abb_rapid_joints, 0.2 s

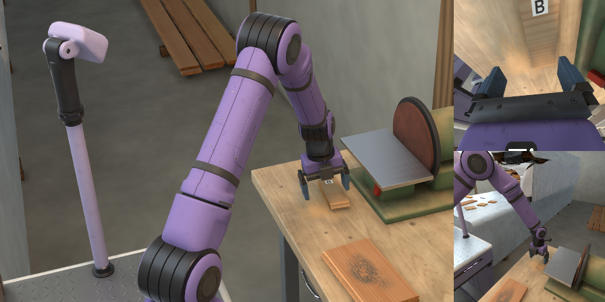R joints -40 42 5 105 -17 30 -26, 687 344 57, 11 -1 -99, 99 -11 11, 94. Camera 80 -1132 1162, 20 83 -52, 96 -28 -7
MoveAbsJ [-39.6,41.9,5.3,105.3,-16.7,29.7,-25.7], vmax, fine, tool0;
g_MoveTo 94.0;

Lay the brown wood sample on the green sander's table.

MoveAbsJ [-40.0,43.5,5.4,102.8,-16.6,30.7,-25.6], vmax, fine, tool0;
